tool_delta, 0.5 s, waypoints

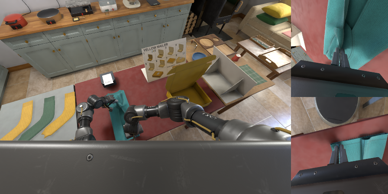R -72 798 151, 0 100 -1, -92 0 -38, 5. L -243 790 413, 40 81 43, -74 56 -36, 4. Base. Head 0 60. Camera 824, 0 87 50, 100 0 0

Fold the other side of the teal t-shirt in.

R500500500500500500501 L499499500500500500502 B500500500 E500500
